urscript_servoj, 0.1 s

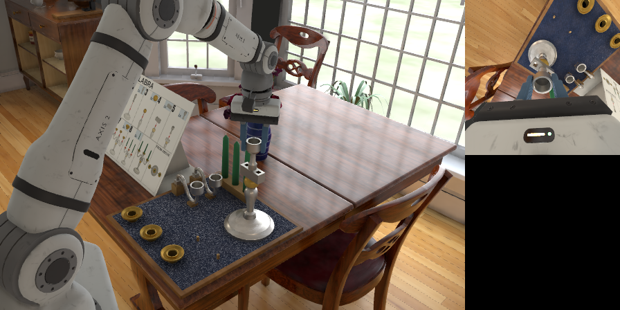R joints -30 33 88 0 58 -26, 568 293 258, 0 0 -100, -83 55 0, 37. Torso joints 519. Base. Camera 109 -573 787, 37 79 -49, 91 -41 3
servoj([-0.5243, 0.5799, 1.5415, -0.0015, 1.0201, -0.4600])
rq_move(170)
set_torso([0.519])
set_base([0.000, 0.000, 0.0000])

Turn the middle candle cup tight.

servoj([-0.5238, 0.5812, 1.5402, -0.0010, 1.0209, 0.0279])
rq_move(180)
